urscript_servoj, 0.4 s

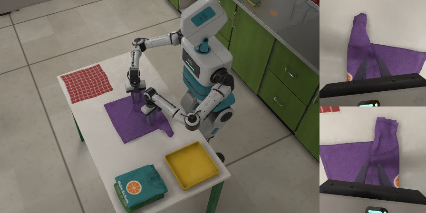R joints 74 30 -77 95 77 -96 -14, 472 -123 836, 0 0 -100, -97 23 0, 35. L joints 75 23 -79 94 77 -96 -2, 459 74 835, 0 0 -100, 94 33 0, 35. Torso joints 314. Base. Camera 1002 1268 2557, -29 -57 -77, -89 46 -1
servoj([1.2942, 0.5283, -1.3412, 1.6664, 1.3405, -1.6767, -0.2364]) # right
rq_move(186) # right
servoj([1.3084, 0.4043, -1.3722, 1.6463, 1.3358, -1.6822, -0.0272]) # left
rq_move(186) # left
set_torso([0.314])
set_base([0.000, 0.000, 0.0000])

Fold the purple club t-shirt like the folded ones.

servoj([1.2644, 0.5294, -1.3553, 1.6689, 1.3129, -1.6493, -0.2342]) # right
servoj([1.2814, 0.4021, -1.3874, 1.6446, 1.3089, -1.6574, -0.0253]) # left
